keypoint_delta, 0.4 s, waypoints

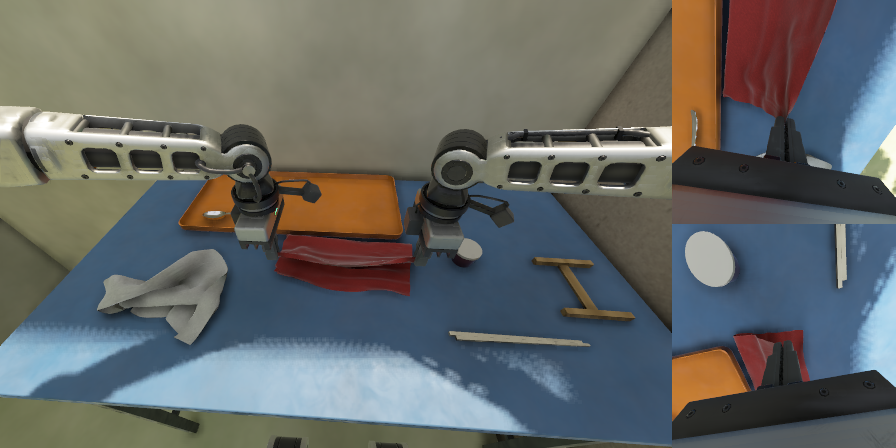R 159 382 289, 0 100 0, -6 0 -100, 2. L -122 383 305, 0 100 0, -6 0 -100, 2. Base. Camera 466, 0 71 70, 100 0 0

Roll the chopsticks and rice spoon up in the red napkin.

R502402521500501495500501504 L503401522499501495499501504 B500500500
